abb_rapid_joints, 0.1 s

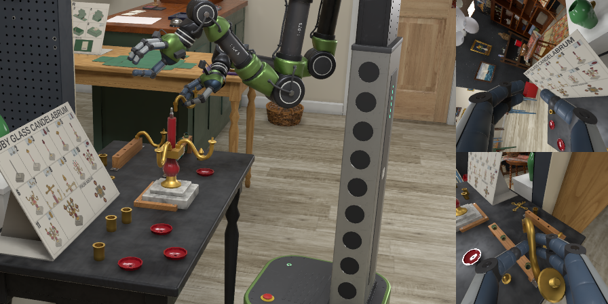R joints -28 -1 101 57 -80 35, 469 143 926, 51 66 -55, 84 -53 13, 5, tips 0 -11 145, 12 11 146, -12 10 147. L joints 41 -1 138 2 -103 28, 426 563 1126, 51 80 -31, 9 -41 -91, 25, tips 0 22 146, 12 -20 146, -12 -20 147. Torso joints 667. Base. Camera -439 2148 1491, 33 -89 -32, -93 -36 3
T_ROB_R: MoveAbsJ [-28.0,-0.6,101.0,56.6,-79.9,35.2], vmax, fine, tool0;
T_ROB_R: g_MoveTo 4.7;
T_ROB_R: Set_thumb [0.0,-11.1,144.8];
T_ROB_R: Set_index [11.5,11.0,146.4];
T_ROB_R: Set_middle [-11.5,10.2,146.5];
T_ROB_L: MoveAbsJ [40.7,-0.5,138.0,1.7,-102.6,27.5], vmax, fine, tool0;
T_ROB_L: g_MoveTo 25.0;
T_ROB_L: Set_thumb [0.0,21.7,145.6];
T_ROB_L: Set_index [11.5,-20.3,146.3];
T_ROB_L: Set_middle [-11.5,-20.5,146.5];
Set_torso [666.7];
Set_base [0.0,0.0,0.0];

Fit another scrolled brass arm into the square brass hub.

T_ROB_R: MoveAbsJ [-35.8,3.8,97.5,56.7,-79.5,36.3], vmax, fine, tool0;
T_ROB_R: g_MoveTo 0.0;
T_ROB_R: Set_thumb [0.0,3.9,137.8];
T_ROB_R: Set_index [11.5,-2.2,141.1];
T_ROB_R: Set_middle [-11.5,-4.7,139.6];
T_ROB_L: g_MoveTo 25.4;
T_ROB_L: Set_thumb [0.0,21.3,145.2];
T_ROB_L: Set_index [11.5,-20.7,146.4];
T_ROB_L: Set_middle [-11.5,-20.8,146.6];
Set_base [0.0,0.2,0.0];
